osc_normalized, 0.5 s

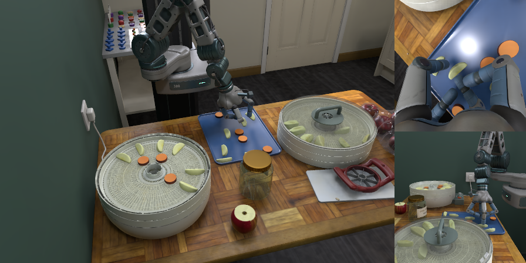R 336 215 30, 0 34 -94, 1 -94 -34, 23, tips 0 -46 157, 21 0 125, 0 -4 146, -21 0 125. Base. Camera 1352 -114 772, -79 12 -60, 18 98 -5

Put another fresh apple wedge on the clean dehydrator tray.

[0.000, 0.001, -0.118, 0.000, 0.000, 0.000, 0.72, 0.000, 0.000, 0.000, 0.000, 0.000, 0.000, 0.000, 0.000, 0.000, 0.000, 0.000, 0.000, 0.000, 0.000, 0.000]
